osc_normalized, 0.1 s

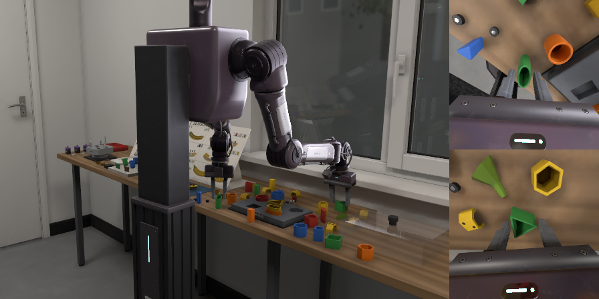R 579 -241 39, 18 0 -98, 0 100 0, 50. L 303 138 47, -14 -9 -99, 55 -83 0, 32. Base. Camera -961 -956 556, 75 63 -19, 65 -76 1

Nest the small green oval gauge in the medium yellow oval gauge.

[-0.003, 0.000, -0.001, 0.000, 0.000, 0.000, 0.81, 0.000, 0.000, 0.000, 0.000, 0.000, 0.000, 0.97, 0.000, 0.000, 0.000]
